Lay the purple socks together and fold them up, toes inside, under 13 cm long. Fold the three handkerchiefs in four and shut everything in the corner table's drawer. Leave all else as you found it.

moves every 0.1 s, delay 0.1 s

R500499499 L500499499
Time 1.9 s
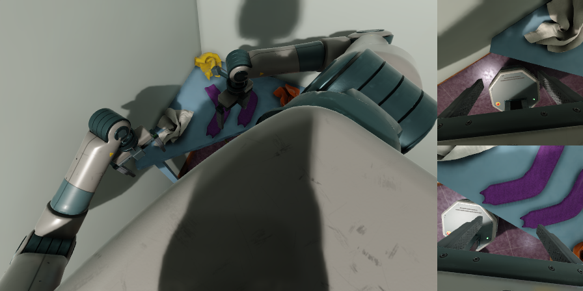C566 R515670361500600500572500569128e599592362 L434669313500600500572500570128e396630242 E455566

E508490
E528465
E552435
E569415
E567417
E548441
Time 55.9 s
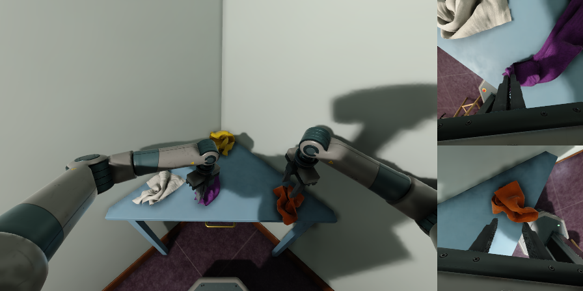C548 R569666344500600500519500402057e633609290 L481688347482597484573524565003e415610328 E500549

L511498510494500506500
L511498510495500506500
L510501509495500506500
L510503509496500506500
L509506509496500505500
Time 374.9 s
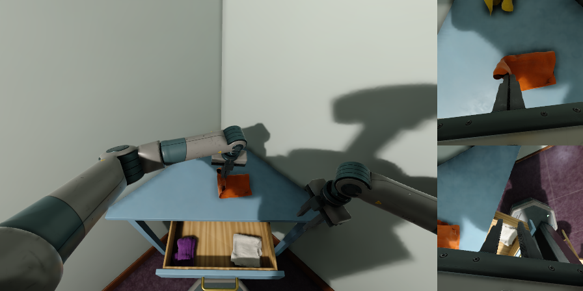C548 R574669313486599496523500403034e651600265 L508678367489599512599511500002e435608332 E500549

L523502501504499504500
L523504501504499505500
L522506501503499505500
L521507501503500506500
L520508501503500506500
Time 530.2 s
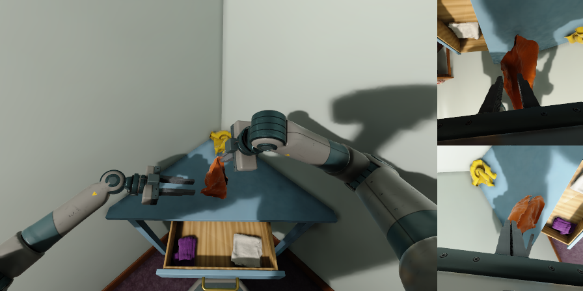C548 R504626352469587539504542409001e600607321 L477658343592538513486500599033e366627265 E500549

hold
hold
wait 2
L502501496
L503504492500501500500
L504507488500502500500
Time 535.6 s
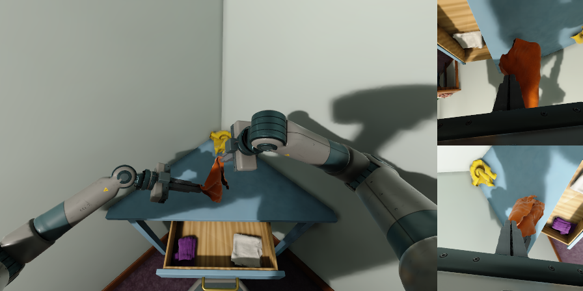C548 R504626351469587539504542409001e600607321 L483660342586550509492496600002e368626273 E500549

hold
hold
hold
hold
hold
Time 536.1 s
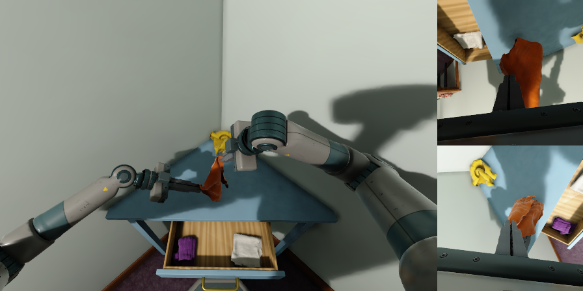C548 R504626352469587539504542409001e600607321 L483660342586550509493496600002e368625273 E500549

hold
hold
hold
hold
hold
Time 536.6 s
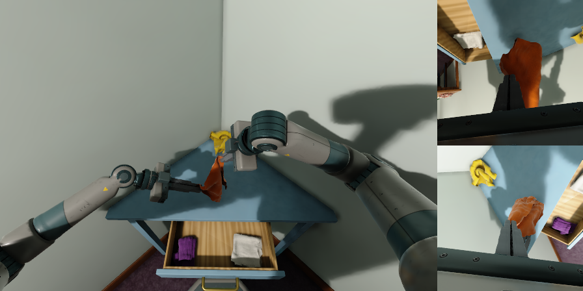C548 R504626352469587539504542409001e600607321 L483660342586550509493496600002e368626273 E500549

hold
hold
hold
hold
hold
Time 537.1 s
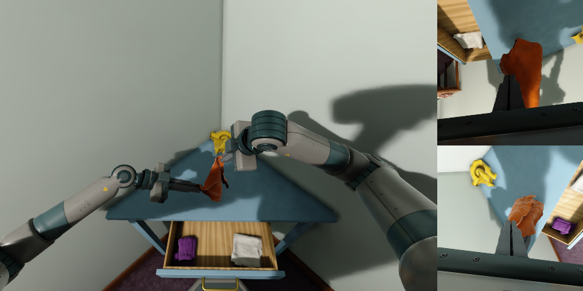C548 R504626352469587539504542409001e600607321 L483660342586550509493496600002e368626273 E500549

Le507508496
L501498499e513515491
Le519522487
Le522524486
Le520520489
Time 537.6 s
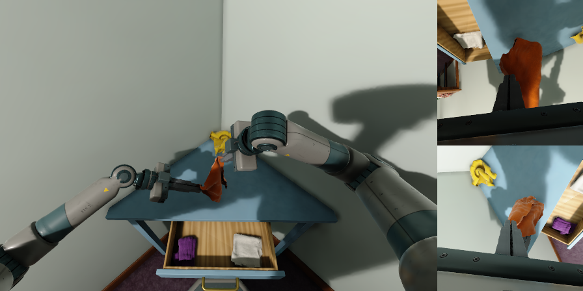C548 R504627351469587539504542409001e600607321 L483660342586550509493496600002e373631270 E500549

hold
hold
hold
hold
hold
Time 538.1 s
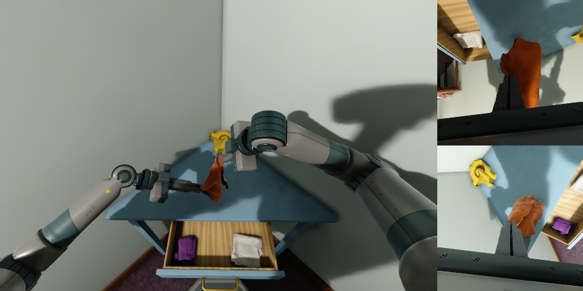C548 R504627352469587539504542409001e600607321 L483660342586550509493496600002e376634268 E500549

Re495507497
Re490516494
Re484524490
R500499499501501500500
hold
hold
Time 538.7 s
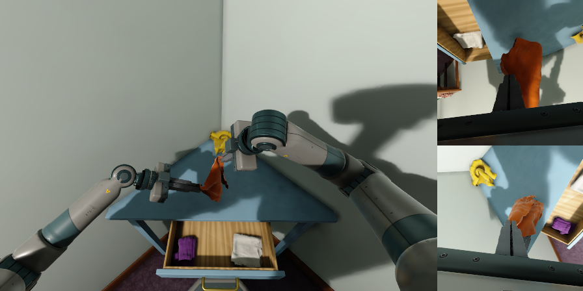C548 R504626352469587539504542409001e596614319 L483660342586550509493496600002e376634268 E500549

R501499499
hold
hold
R503500499 L500498500501500502500
R505501499499500500500e508495500 L499495501502500504500
R509503499e515492499 L498490503503501508500
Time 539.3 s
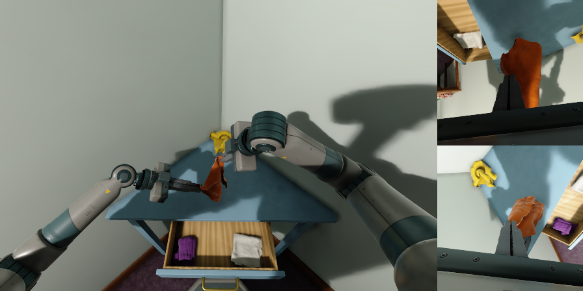C548 R505627352469587539503542409001e597614319 L483660342586551509493495600002e375634268 E500549

R513504499498500501500e521490497 L498486504504501512500
R517506499497501501500e524493493 L498481507505501516500
R520508498497501501500 L497478508505501519500
R523509498496501501500 L495475509506501521500
R525510498496501502500 L494473510507500522500
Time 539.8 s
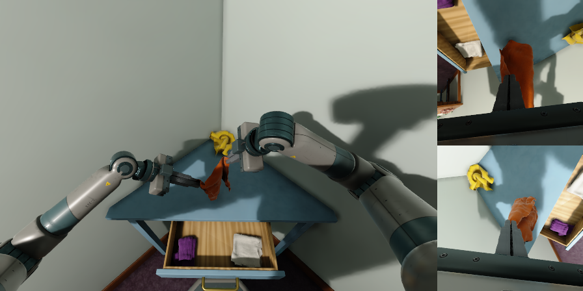C548 R511630351469588537502539408001e605611316 L482653345574566511496488599002e374628278 E500549

R526510498496502502500 L494472511508500523500
R526510498496502502500 L494471512508499523500
R525510498496502501500 L494472511508499523500
R524509499497502501500 L494473510508498521500
R522508499497502501500 L494475509508498519500
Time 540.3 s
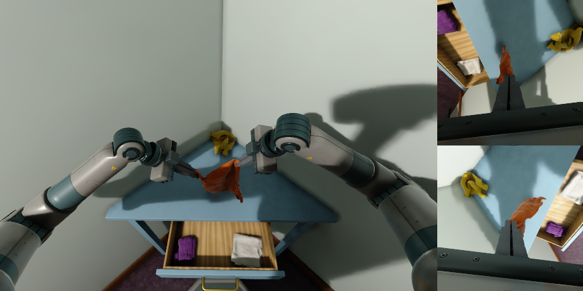C548 R520634351468589532499534406001e615611308 L479643350551584520500476597002e379621296 E500549

R518507498497501501500 L495478508507498516500
R514505498498501501500 L496483506505498513500
R510504498 L498488504504499509500
L499493502502499505500
hold
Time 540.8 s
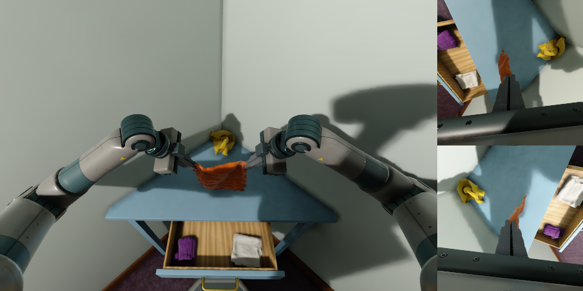C548 R526636351467589530497531405001e621611304 L478637352536589528503469595002e384616307 E500549

hold
hold
hold
hold
hold
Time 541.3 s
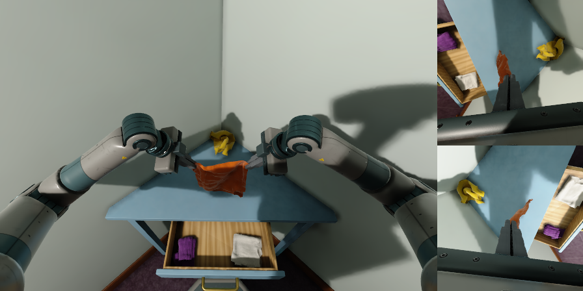C548 R526636351467589530497531405001e621611304 L478636352535589528503469595002e385616307 E500549

R500499500
hold
hold
hold
hold
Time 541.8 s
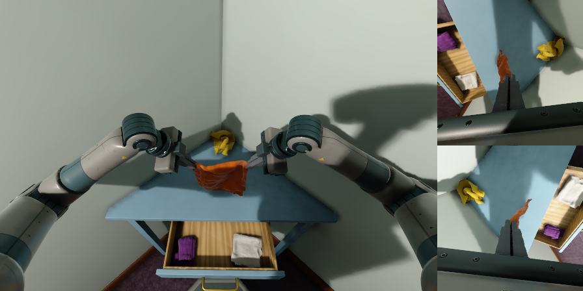C548 R526636351467589530497531405001e621611304 L478636352535589528503469595002e385616307 E500549

hold
hold
hold
hold
hold
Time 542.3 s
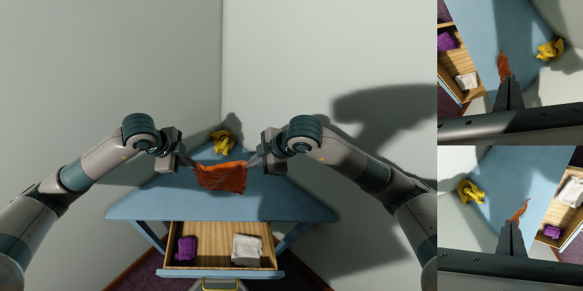C548 R526636351467589530497531405001e621611304 L478637352535589528503469595002e385616307 E500549

hold
R500501496499500500500 L499501496500500501500
R501503493498500499500 L498503493499500501500
R503507489497500498500 L496507489498499502500
R504510487497501498500 L495509487497499502500
R504512487497501498500 L495512487497499503500
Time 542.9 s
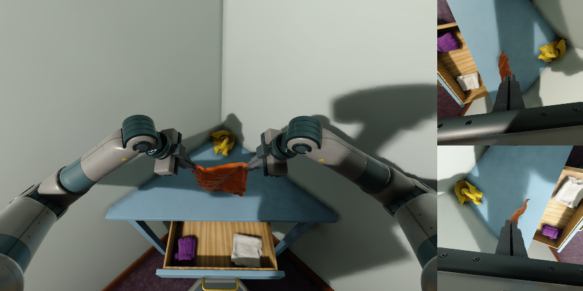C548 R527638349468590528497529404001e621611303 L477638350534590526502471596002e384617306 E500549

R503513489497501498500 L496513489496500502500
R502514494497500498500 L497514495497500502500
R501514501497500499500 L499514501497500501500
R501515509497500500500 L500515509
R501515515 L500515514498500500500
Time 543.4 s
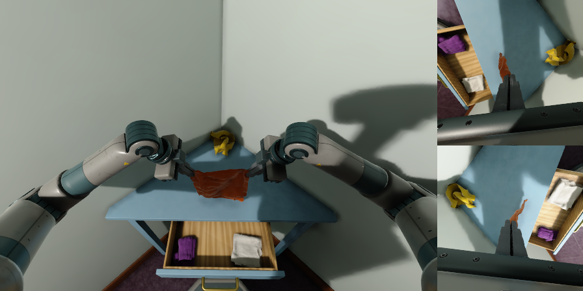C548 R528644347470592525497525403001e621613302 L476644349532592523503475597002e384618305 E500549

R501515518498500500500 L500516518498500500500
R500515519498500500500 L500516519498500500500
R500516519498500500500 L500516520498500500500
R500516519498500500500 L500515520498500500500
R500516520498500500500 L500515520498500500500
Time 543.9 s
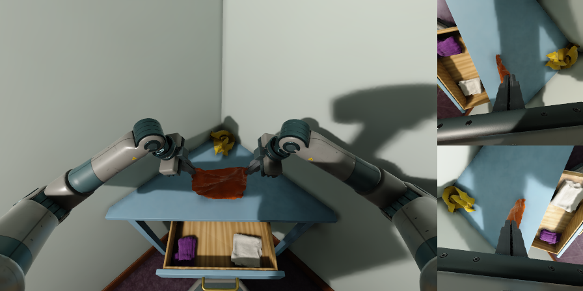C548 R528650355470593521497522402001e619614302 L476651356532593520503478598002e386619306 E500549

R500516520498500500500 L500516519498500500500
R501516520498500500500 L500516520498500500500
R501516520498500500500 L500516520498500500500e511504505
R501516521498500500500 L501516521498500500500
R500516521498500500500 L501516521498500500500
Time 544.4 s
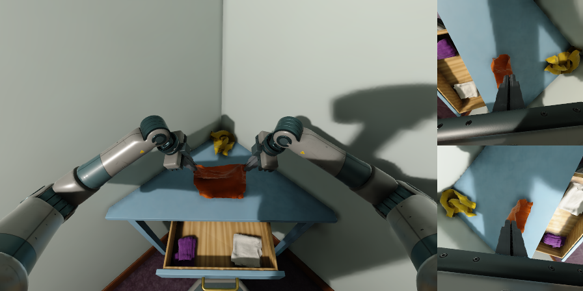C548 R528657364470594518498518402001e617615304 L477658365532594516503482598002e389619307 E500549

R500517522 L500517522
R500518523498500500500 L500518523499500500500
R501520525 L500520525499500500500
R500520526498501500500 L500521526498499500500
R501520526 L500520526
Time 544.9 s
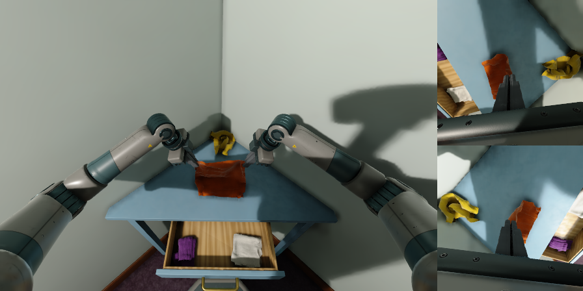C548 R528664373470594515497515401001e612615307 L477665374531594514503485599002e393620310 E500549

R500518524499500500500 L501518524499500500500
R500514519499500500500 L501514519499500500500
R500510514 L500510514
L500506507
R500502503
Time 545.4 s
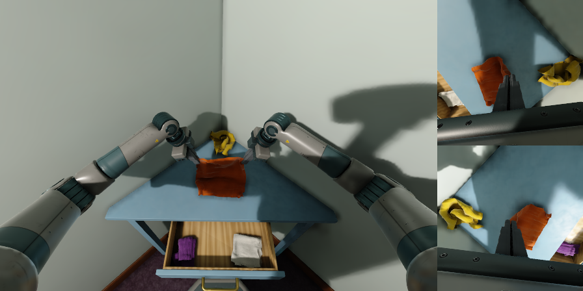C548 R529670380470594514497514401001e608615310 L477671382531594512503487599002e398619313 E500549

R500500500
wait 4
L499499500
R500499499
hold
hold
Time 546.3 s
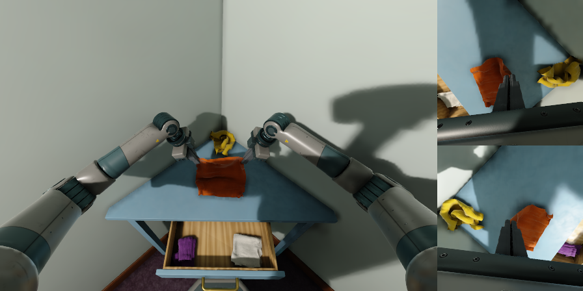C548 R529671381470594514497514401001e608616310 L477671382531594512503486599002e398620313 E500549

hold
R500500496501500500500 L500500496501500500500
R500501492503500500500 L500501493503500500500
R501504486505500500500 L501504488505500500500
R501506481506500500500 L501505484506500500500
R501508478507500500500 L501507481507500500500
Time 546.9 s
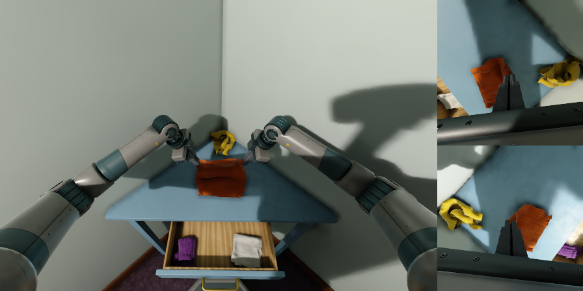C548 R529672378470594518497518402001e610617307 L477672380531594516503482598002e396621310 E500549

R501509476507500500500 L501509479507500500500
R500511477506500500500 L501511479507500500500
R500512478506500500500 L500513479506500500500
R499514479505500500500 L500514479505500500500
R499515479505500500500 L499515479504500500500
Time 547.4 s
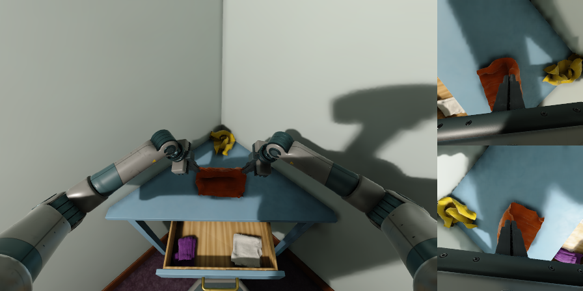C548 R529676369470592526497526404001e615621298 L477677372531592524502474597002e391626302 E500549

R499516480504500500500 L499516480504500499500e495513478
R500517481504500500500e503513480 L500516481504501499500
R500517483504500500500 L500517483504500500500
R500517485504500500500 L500516486505500500500
R499516488505500500500 L499516487505500500500
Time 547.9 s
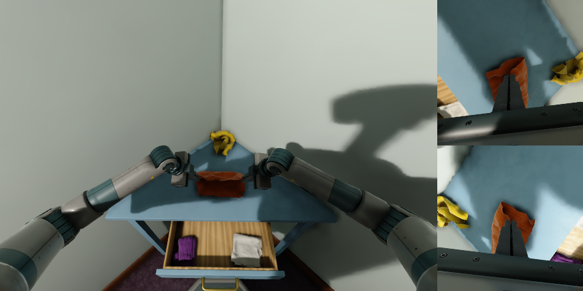C548 R529683363470590531497532405001e617626291 L477683366532590529503469595002e389630294 E500549

R500516488505500500500 L499516488505500500500
R500515489505500500500 L500516489505500500500
R500516489504500500500 L500516489504500500500
R500516490504500500500 L500517490504500500500
R499518490504500500500 L500517490504500500500
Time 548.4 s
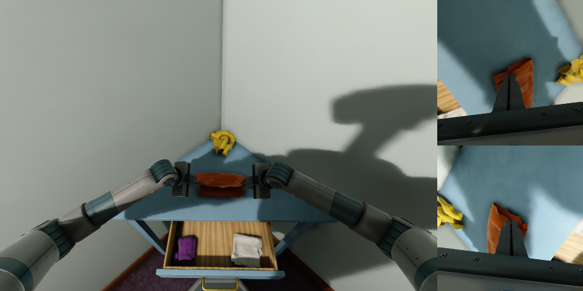C548 R529690359470588536497537407001e617629285 L477690362532588534503463593002e388634287 E500549

R500516492504500500500 L500516492504500500500
R500514492503500500500 L500514493
R500508495 L500509495502500500500
hold
R500501499501500500500
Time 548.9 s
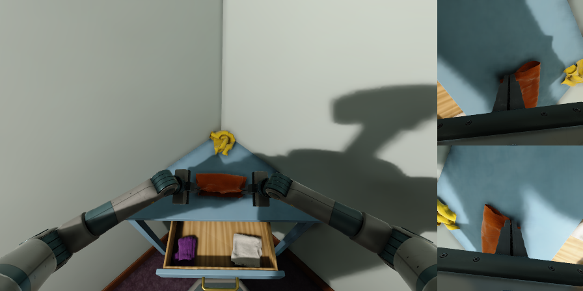C548 R528695357470587539497540409001e617632280 L477695359532587537503460592002e387636283 E500549

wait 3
R500499499
hold
R500500499499500500500 L500500499499500500500
R500500498497500500500 L500500498497500500500
R500501498495500500500 L500500497495500500500
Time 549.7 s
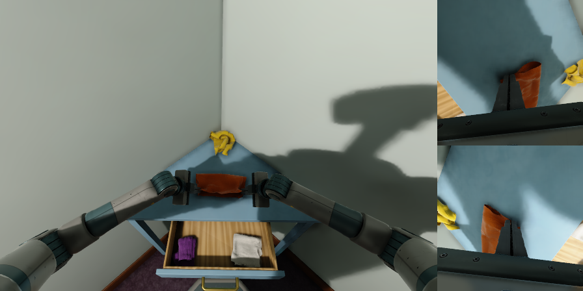C548 R528695356470587539497540409001e617632280 L477695359532587537503460592002e388636284 E500549

R500501496493500500511 L500501496493500500511
R500501495492500500500 L499501495492500500500
R499500492490500500517 L499500493491500500523
R499499490489500500500 L499499491490500500500
R499499488489500500500 L500499488489500500500
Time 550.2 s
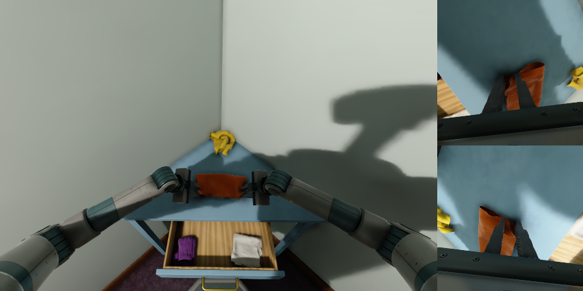C548 R528696355470590530497531405026e617630284 L477696358532591528503469595026e388634287 E500549

R500499486489500500500 L500499486489500501500
R500499484490500499500 L499499484490500502500
R501498483491500498500 L498499482491500503500
R501499481492500496500 L497499481492499504500
R502499482493500496500 L497499482493499504500
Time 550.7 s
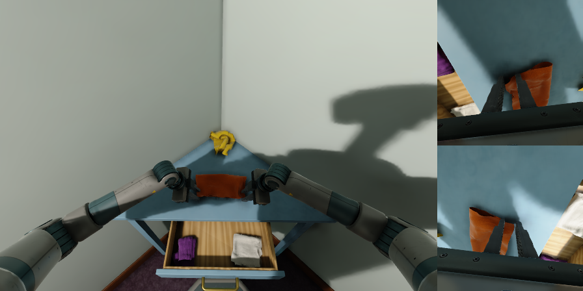C548 R528695350471594518497518402026e616629287 L476696352530594516503482598026e389633290 E500549

R502499483493501495500 L497499484493499504500
R502498487494501496500 L497497487494500504500
R502495490495501496500 L498495490495500504500
R502492492496500497500 L498492493496500503500
R502489494497500497503 L498489495497500503503
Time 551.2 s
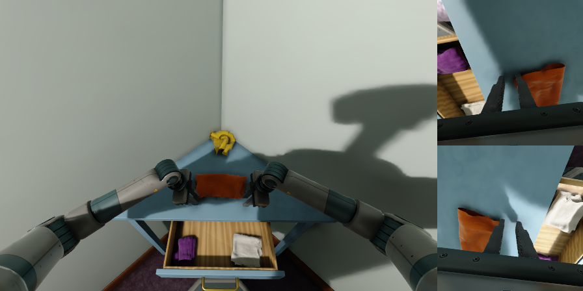C548 R529695344476597510497510401026e615629289 L475695347524597508503491600026e390633292 E500549

R503487496497500498500 L498486497498502504500
R504485497 L498484500498506504500
R507483499498500500500 L498483503499511505500
R509482499499500501503 L497482507499516505503
R511482500499500501500 L497482509500521506500
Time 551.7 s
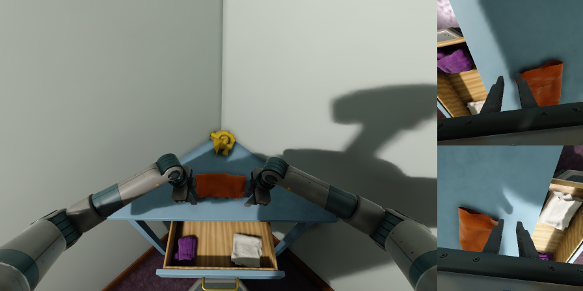C548 R531690343478597507497506400032e616626291 L474690347520598504510494599032e391630297 E500549

R510483499 L497483510500524506500
R510485499499500501500 L497485511501525505500
R509488499 L497488511501526505504
R507491499500500502500 L498491512501526504500
R504493499 L499494512502526504500
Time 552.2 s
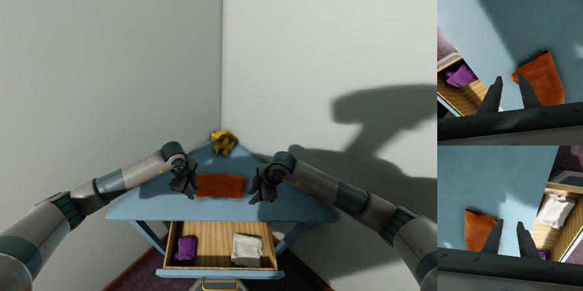C548 R535684343477597506497505400032e620623290 L473684351513599500541495591036e393622307 E500549

R503496499 L500497512502526503500e508489517
R502497499500500501500 L500498513502526503500e508490515
L500499513502527502500
R501498499 L501499513502527502504
R501499499500500501500 L501500514502527501500
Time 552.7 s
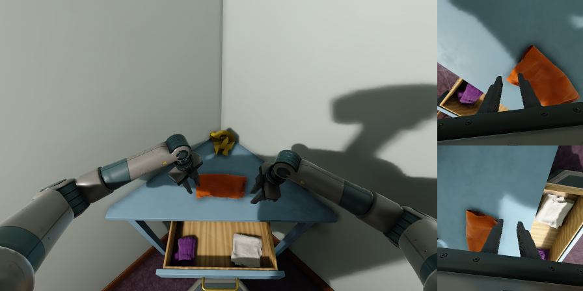C548 R536683343475597506497505400032e622623290 L473684356509600498571495571036e396618313 E500549

L501500514502526501500
R501499499 L500500514503526501500
R501498499500500501500 L500500513503526501500
L500499514503527501500
L501499514502527501503
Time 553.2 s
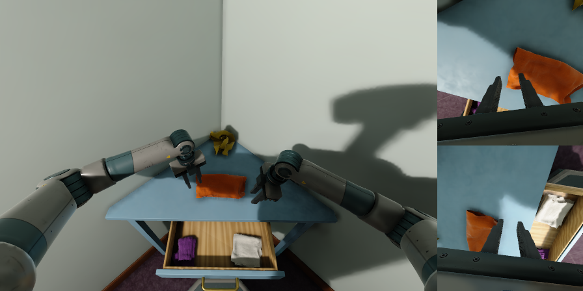C548 R536683343474596506497505400032e622622289 L474684362507600499591494541040e397613318 E500549

R500499499500500501500 L501499514502526500500
L501500512502524500500
R500499499 L501500511502521500500
L500500509502518500500
L500500507501514500500
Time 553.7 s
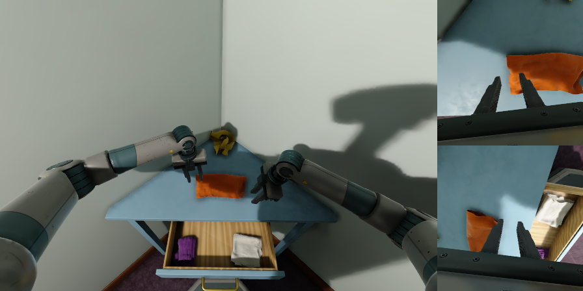C548 R536682343473596506497505400032e623622288 L474684367506600499599494509043e399609322 E500549

R500499499 L500499505501510500500
L500499503501506500500
hold
L499499499
hold
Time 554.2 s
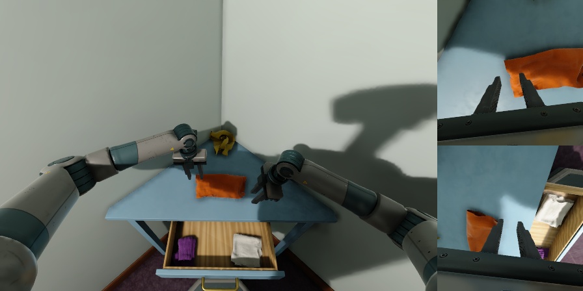C548 R536682343473596506497505400032e623622288 L475684369506600500600494497043e400608323 E500549

hold
hold
R502499498 L500504498
R504499496500499500500 L501509497
R508499492 L502517495
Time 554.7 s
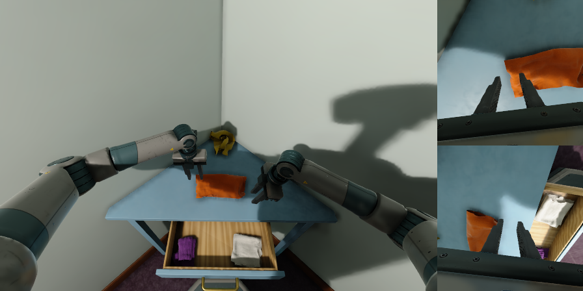C548 R537682343473596506497505400032e623622288 L475685369506600500600494497043e400609323 E500549

R512499488 L503524494500500500503e508514494
R517500484499499500500 L504528494e510516493
R521500482499498500500 L505530493
R525500479499498499500 L505526494
R528500476499498499503 L505520495500500500495
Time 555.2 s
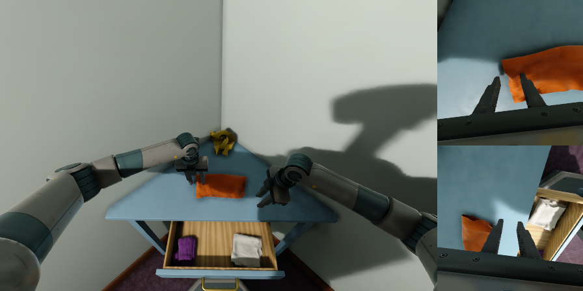C548 R543683337473596505499504400032e630619283 L476696367506600500600494497046e403614320 E500549

R530500474499498499500 L504512497
R531500473498498499500 L504506497500500500490
R531500473498497499500 L504502498
R532501473 L505502498500500499494
R531501474499497499500 L506502498
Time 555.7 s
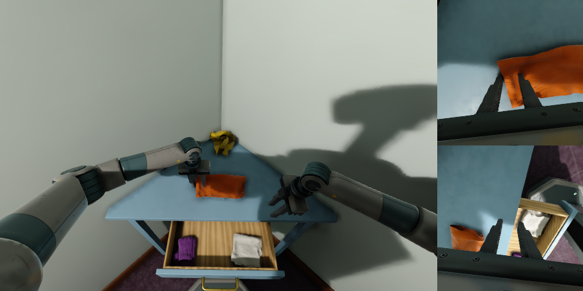C548 R555683328474597502502503400035e640613274 L477698367505600500600495498032e405615320 E500549

R531501474498498499500 L507502498500500499490
R529500476498498499500 L508502498500501498490
R527500478498498499500 L507501498500501499496
R523500481 L506501499
R519500483 L506501499500500499491
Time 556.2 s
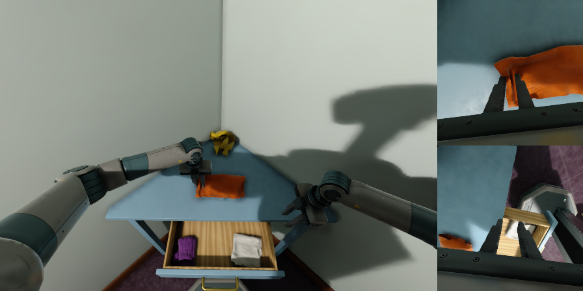C548 R567683318475597499505500400035e648605266 L479698367505600500600495497014e406615321 E500549

R514499487 L505501499
R510499490500499499500 L504502499500500499496
L503502498
L503502498500500499495
L503502498
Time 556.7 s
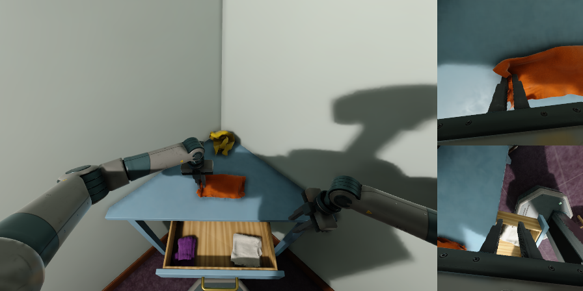C548 R570683315476597499506500400035e651601263 L481698367506600500600494497008e407616321 E500549

R500500499 L504502499500500500500
L504502499
L504502499
hold
hold
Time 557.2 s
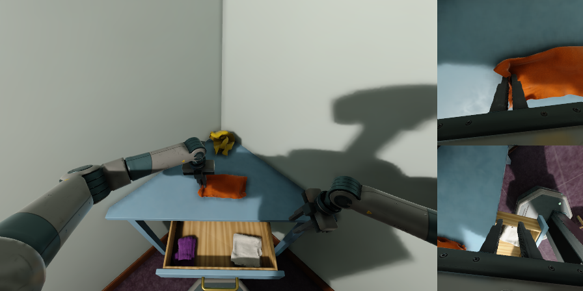C548 R571684315476597499506500400035e651601263 L482698367506600500600494497008e408616321 E500549

L500502498
L500501498
L501498498500500501500
L502493498501500502500
L503485499502500503500
L504478499503500504500
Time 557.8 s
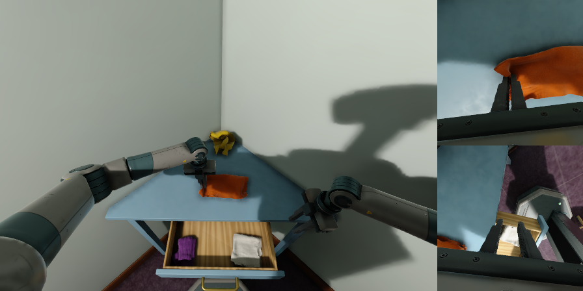C548 R571684315476597499506500400035e651601262 L483697366504600501600496497004e409615322 E500549

L504477499503500504495
L503480499502500504500
L501486500
hold
hold
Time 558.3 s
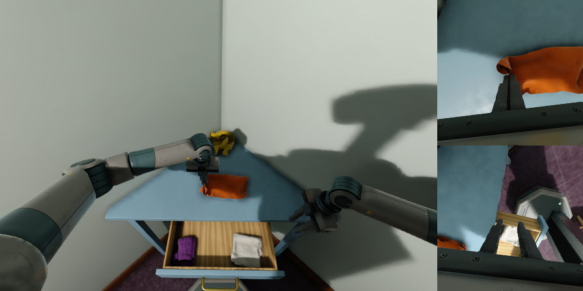C548 R570684315476597499506500400035e651601262 L484690366500600503600500497002e410613324 E500549

hold
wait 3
L503495498501500501500
L507489498502500502500
L514481498503500504500
L519476499504500506500e524494511
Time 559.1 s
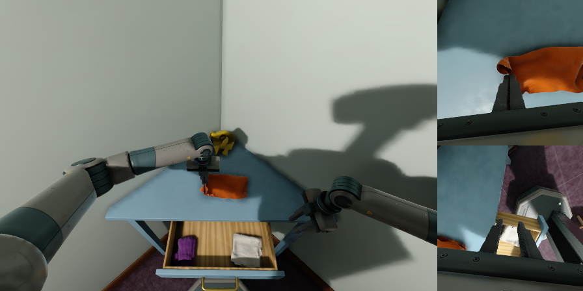C548 R571684315476597499506500400035e651601262 L486688366499600504600502497002e412612326 E500549

L523474498505501507500
L524476498505501508500
L523481498505500507500
L521486498505500506500
L519491498505500505500
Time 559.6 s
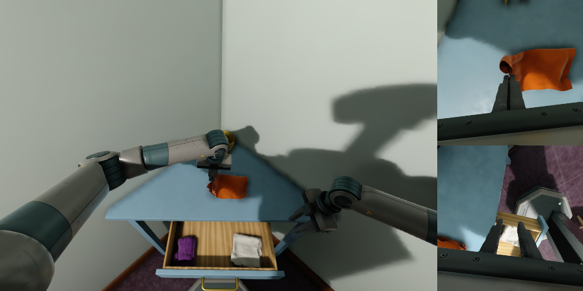C548 R570684315476597499506500400035e651601262 L494680366490599511599511497002e423609330 E500549

L518493498505501504500
L520494498505501504500
L520496499505501504500
L523499498505501505500
L525502498505501505500
